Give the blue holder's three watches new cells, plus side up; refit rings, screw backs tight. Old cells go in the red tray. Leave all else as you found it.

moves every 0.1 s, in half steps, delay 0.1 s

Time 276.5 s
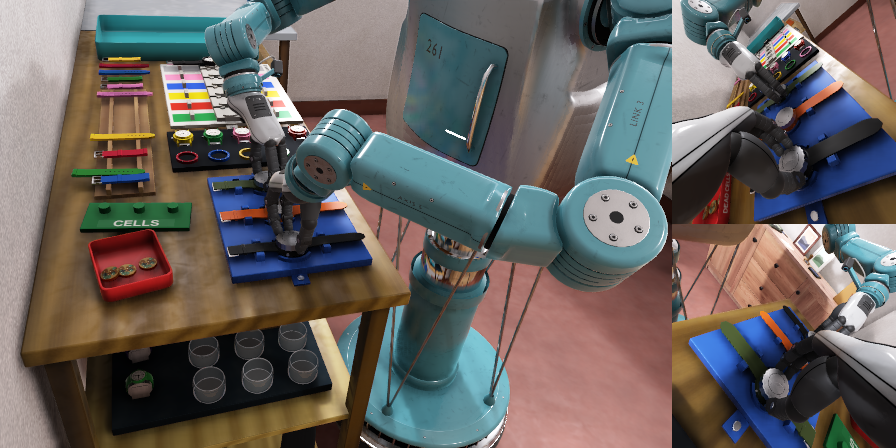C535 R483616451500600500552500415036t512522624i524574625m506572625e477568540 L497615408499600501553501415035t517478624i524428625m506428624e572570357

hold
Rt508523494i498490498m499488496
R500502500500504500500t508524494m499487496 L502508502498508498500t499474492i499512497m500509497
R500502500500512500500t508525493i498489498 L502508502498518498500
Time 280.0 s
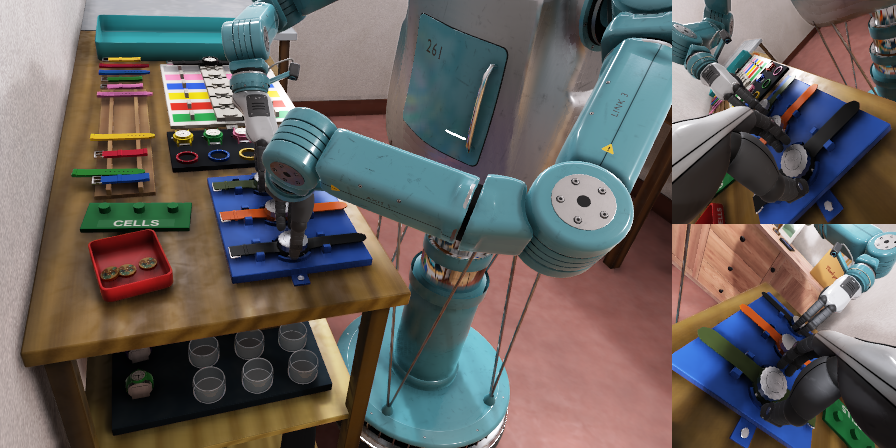C535 R482616451500600500527500404052t515514624i524580626m506580625e479568545 L497615408500600500522500402052t516487624i523419625m507420625e565568360

R500466502 L503466496500498500500t499504500i500496500m500495500
R501452510500502500500 L508454489500494500500t500510500i500491500m500489500
R499442522502506500500t500496500i500504500m500505500 L515442480500488500500t500515500i500486500m500485500
R499432540502510500500t500490500i500510500m500511500 L526434467500480500500t500515500i500485500m500485500
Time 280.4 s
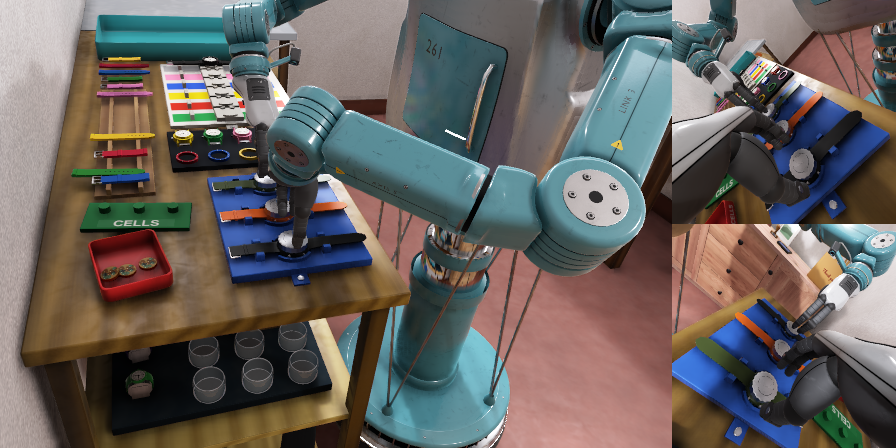C535 R482606453500600500525500403053t515513624i524581626m506581625e477564547 L498606406500600500526500404070t515496624i523410625m507410626e567565356

R501430553500512500500t500485500i500515500m500515500 L533432460502474500500e548466458
R501430555500512500500t500484500i500514500m500515500 L534434458502474500500
R500440548500512500500i500509500 L527442463500478498500
R500456534500508500500t500495500 L520458472500484498500
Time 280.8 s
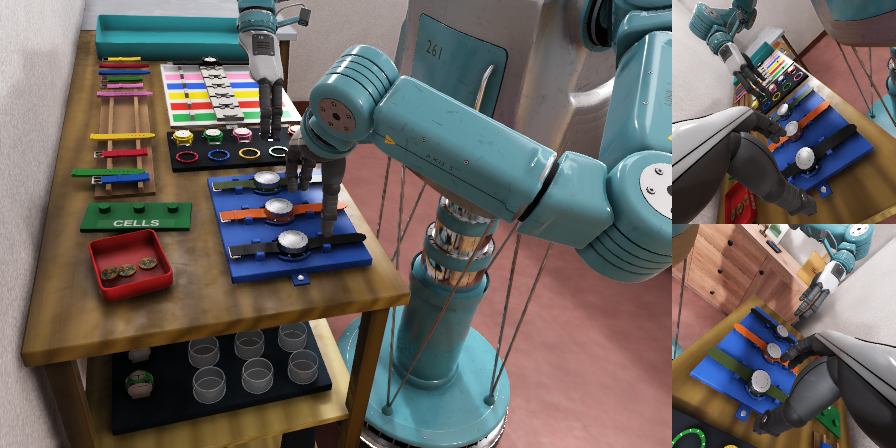C535 R482592464500600500517500401088t515495624i524598626m506598625e478555558 L504592397500600500543500410090t515506624i523400625m507401625e577558349

R499474522500504498500 L512474483500490500500
R499488510 L505488493500494500500
hold
hold
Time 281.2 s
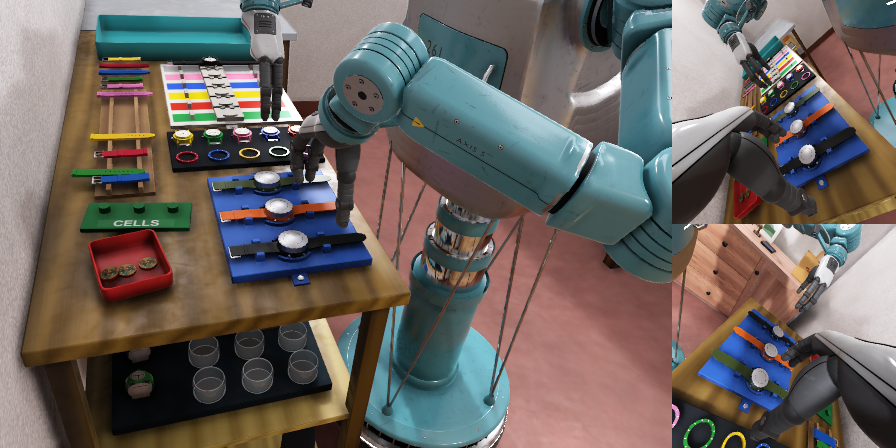C535 R482588467500600500515500401090t515494624i524599626m506599625e479552561 L506588395500600500548500412090t515506624i523400625m507401625e579556347

R504508486500494500500t500502500m500498501
R508518471500486500500t500507500i500494500m500492501
R510530451500476500500t500512500i500489500m500488500
R512538437500470502500t500511500i500490500m500489500
